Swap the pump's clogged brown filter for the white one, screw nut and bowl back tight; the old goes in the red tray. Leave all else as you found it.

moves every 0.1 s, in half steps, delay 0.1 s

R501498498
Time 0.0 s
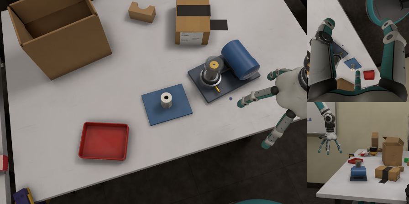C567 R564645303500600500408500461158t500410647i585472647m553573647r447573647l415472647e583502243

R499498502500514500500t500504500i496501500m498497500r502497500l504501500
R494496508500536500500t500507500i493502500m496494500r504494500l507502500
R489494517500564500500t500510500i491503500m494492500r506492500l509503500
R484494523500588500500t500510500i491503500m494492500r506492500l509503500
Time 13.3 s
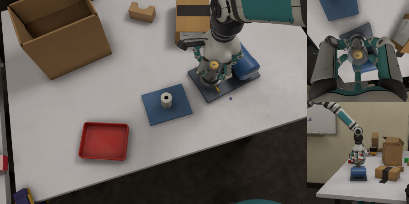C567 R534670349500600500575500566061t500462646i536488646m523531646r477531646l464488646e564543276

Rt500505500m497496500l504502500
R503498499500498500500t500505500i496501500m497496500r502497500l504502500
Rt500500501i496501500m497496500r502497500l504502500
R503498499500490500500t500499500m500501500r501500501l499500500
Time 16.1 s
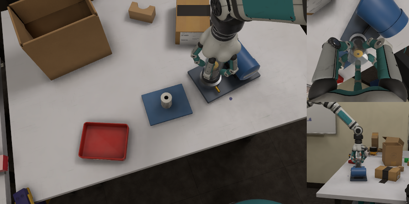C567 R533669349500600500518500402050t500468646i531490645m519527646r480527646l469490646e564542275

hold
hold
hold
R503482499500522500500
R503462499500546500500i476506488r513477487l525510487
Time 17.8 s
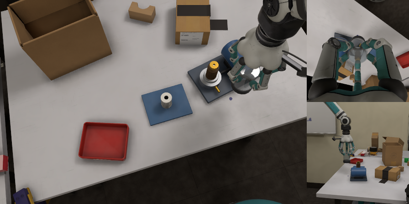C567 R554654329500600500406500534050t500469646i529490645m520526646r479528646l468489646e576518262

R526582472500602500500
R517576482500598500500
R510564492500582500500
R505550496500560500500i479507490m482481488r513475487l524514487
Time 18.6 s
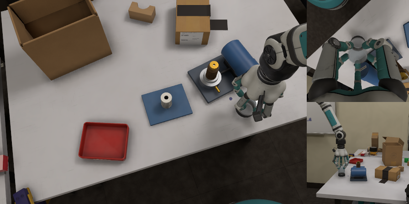C567 R559677324500600500472500596050t500469646i529490645m519527646r479528646l468489646e575529271

hold
R501502498
R501508498t500517492i480507490r514475486l524515486
R501508498
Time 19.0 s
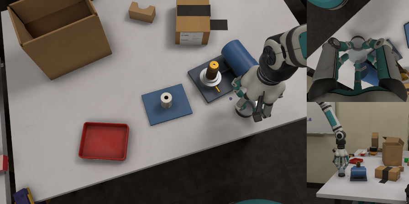C567 R559678324500600500472500596050t500469646i529490645m519527646r479528646l468489646e575529271

R503504499
hold
Rt500517493i481507491
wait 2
Rt500509496i490503496m491490495r507486494l513508494
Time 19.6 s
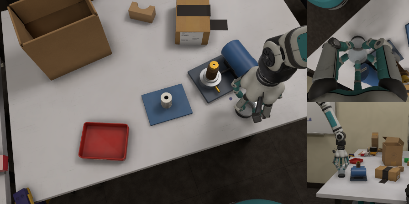C567 R559679324500600500471500596051t500468646i530491645m520527646r478529646l468489646e575530272

Rt500500499i499500500m500499500r500499500l501500500
R501498498500498500500t500499500i501500500m501500500r500501500l499500500
Rm500501500
Rt500499500r500500499
R501496498i501500500m500501500l499500500
R501486498502502501500t500495500i505498500m503503500r497503500l496499500
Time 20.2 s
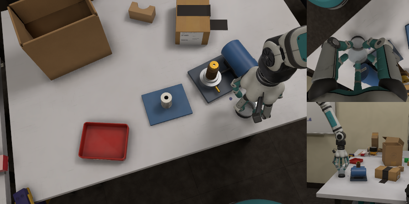C567 R559679324500600500471500596055t500466646i531490645m521529646r478530646l466488647e574530272

R501472498502510501500t500494501i507498501m503505500r497504501l495499500
R503456499500546500500i505498501m502503500
R503444499500584500500i503499501l498500500
R491444510500600500500t500499500r501500500
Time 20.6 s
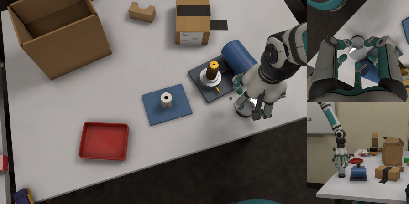C567 R559672324500600500493500600065t500461647i537488646m523532646r475534647l461487647e576524267

R478450522499602502500r501499500
R469460532499602502500
R463466538500604500500
R459474543500604500500
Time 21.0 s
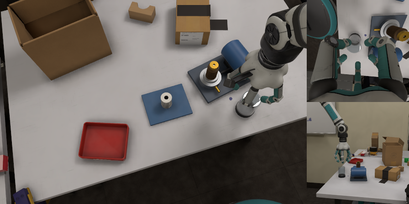C567 R554662329500600500563500577065t500460647i538488646m523532646r476533647l461487647e574522266

R458478544500602500500
R458482544500602500500
R459486543500602500500
R462490539502602501500
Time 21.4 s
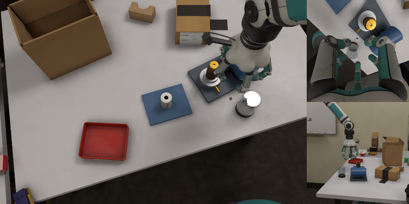C567 R544658338500600500599500512065t500460647i538488646m523532646r476533647l461487647e570527268

R464492536502602501500
R469494532502602501500
R474500528500596500500
R479506524500580500500
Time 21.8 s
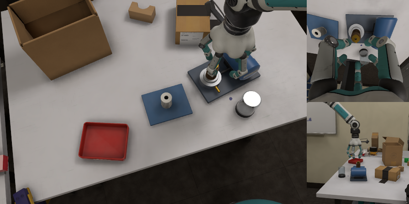C567 R537657346500600500581500441065t500460647i538488646m523532646r476533647l461487647e567533271

R484512516502556501500
R493514507502528501500
R500512500
R503506499
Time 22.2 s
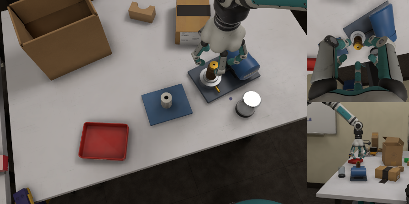C567 R533660349500600500556500417065t500460647i538488646m523532646r476533647l461487647e565537273

hold
hold
R501512498t500502500i499500500r501499500l501500500
R501526498t500505500i496501500m498497500r503496500l504501500
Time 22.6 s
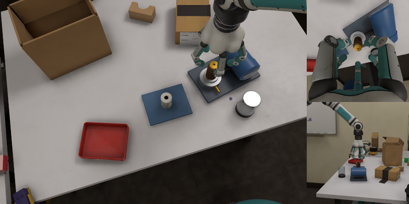C567 R534661349500600500557500418065t500460647i538488646m523532646r476533647l461487647e565538274

R503532499t500505500m497496500r503496500l505502500
R503528499t500505500i496501500r503496500l505502500
R504522498t500505500i496501500m497496500r503496500l505502500
R502512497t500505500i496502500m497496500r503496500l505501500
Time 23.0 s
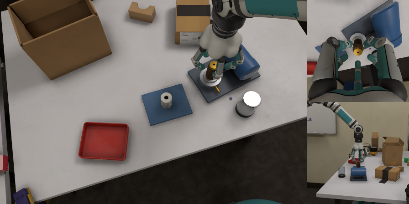C567 R534668349500600500557500418054t500466647i534489646m521529646r479529647l466489647e565542275

R501504498t500505500i496502500r503496500l505501500
Rt500505500i495502500m497496500r503496500l505502500
Rt500505500i495501500m497496500r503496500l505502500
Rt500505500i495501500r503496500l505502500
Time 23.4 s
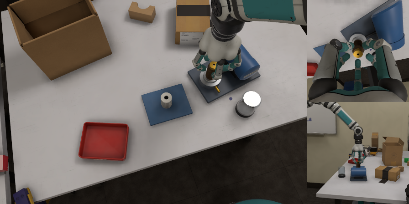C567 R533669349500600500557500418042t500473647i528491647m518524646r482524647l472491647e564542276

Rt500505500i495501500m497496500r503495500l505502500
Rt500505500i495502500m497496500r503495500l505502500
Rt500505500i495502500m497496500r503495500l505502500
Rt500505500i495502500m497496500r504495500l505501500
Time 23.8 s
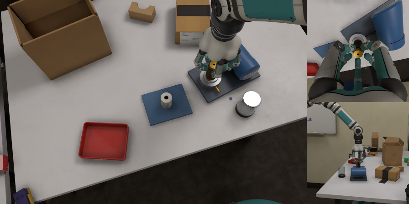C567 R533669349500600500557500418030t500479647i523493647m514520647r486519647l478493647e564542276

Rt500505500i495502500m497496500r504495500l506501500
Rt500500499i495502500m497496500r504495500l506502500
Ri495502500m498498500r501499499l506502500
Rt500504498i496501498m498497498r503496497l504501498
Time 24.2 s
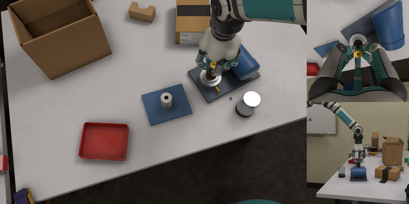C567 R533669349500600500557500418023t500481647i518494647m512517647r489515648l483494648e564542275

Rt500510496i490503494m494492494r507490493l510503493
Rt500514494i484505490m490486491r511485490l516506489
Rt500515493i482506489m489485490r512483489l518506489
Rt500514493
Rm490485490
Ri482505489
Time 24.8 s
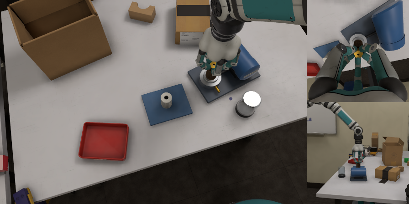C567 R533669349500600500557500418020t500483647i517495647m511516646r490514647l485494646e564542276

R504498498500498500500
R504498498500486500500
R504498498500468500500
R504498498500448500500l516508490
R504498498500430500500
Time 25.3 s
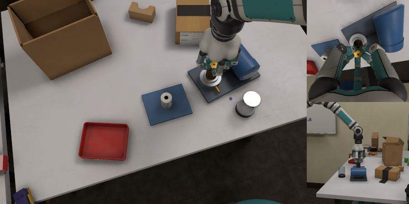C567 R534669349500600500569500428019t500483647i517496646m510516646r488513647l485492646e564542276

R502498497500412500500i482502490m493484491r515487489l516512489
R503496495500400500500i481499490m495483491r517488489l515514489
R503496495500394500500i481497490m496482491r518489489l514516489
R505498496498394499500
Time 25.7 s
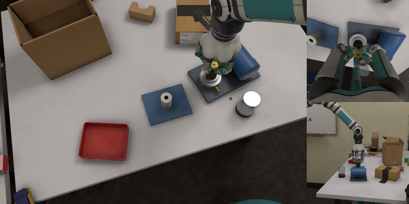C567 R534669349500600500599500485019t500483647i517496646m511515646r489513647l485493646e565542275

R504498498500394500500i481502489m490484490r513486489l515511490
R504498501500394500500m488486490r510484490l514508491
R504498501500394500500
R503498499500394500500i481505489m487486490r508484490l514507491
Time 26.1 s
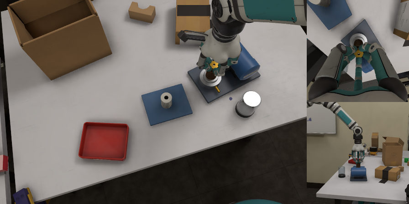C567 R534669349500600500581500559020t500483647i518493647m513515647r492515647l485496646e565542275

R503498499500394500500
R503498499500394500500
R503498499500394500500
R503498499500394500500i480505488m488485489r510484489
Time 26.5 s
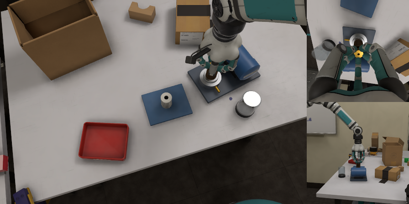C567 R534669349500600500516500599019t500484647i518494647m512515647r491514647l485495646e565541275

R503498499500394500500
R503498499500394500500
R503498499500394500500
R503498499500394500500
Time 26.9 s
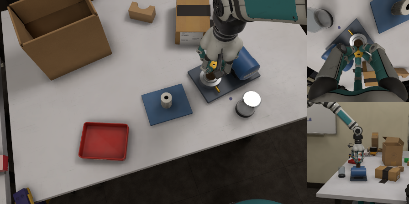C567 R534669349499600500442500582020t500484647i518495646m512516647r491514647l485495646e565542276

R503498499501394498500
R503498499501394498500
R503498499500394500500
R503498499500396500500
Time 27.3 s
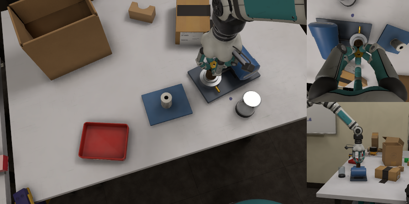C567 R534669349500600500401500517020t500484647i518495646m512516646r491514647l485495646e565542276

R502498497500396500500
R502498497500394500500
R501498498500394500500
R502498497501394498500
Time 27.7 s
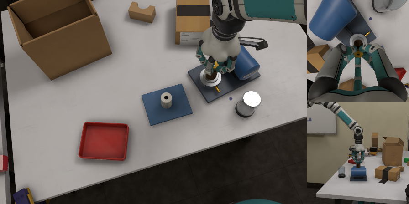C567 R534669350500600500417500444020t500484647i517495646m511516646r490514647l485495646e565542276

R502498497501394498500
R504498498500394500500t501513493m490483489
R504498498500394500500
R504498498500402500500
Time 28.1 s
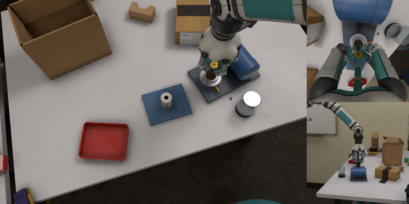C567 R534669349500600500481500402019t500484647i517495646m511516646r489514647l485494646e564542276

R504498498500438500500
R504498498500476500500
hold
hold
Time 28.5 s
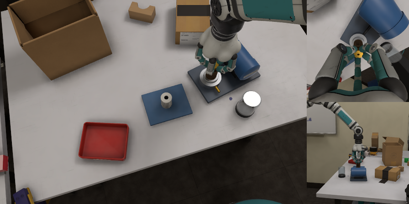C567 R533669349500600500519500402019t500484647i517495646m512516646r490514647l485494646e564542276

R504498498500502500500t501510495i485502492m492488492r509488492l511507493
R504498498500504500500t500503499i495501498m497496498r503496498l504502498
Rt500499500i501500500m501500500r500501500l499500500
hold
R504498498500504500500m501500500r500501500
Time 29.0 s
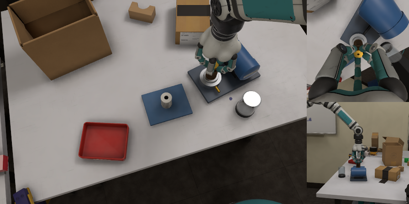C567 R533669349500600500518500402022t500482647i519495647m512517647r489515647l483493647e564542276

R503498499500510500500t500500499i500500499m500501499r500501499l500500499
R503498499500546500500t500498499i503499499m502503499r498502499l498500499
R503498499500584500500t500493499i506498500m503505500r496505499l494499499
R503498499500602500500t500493499l494499500
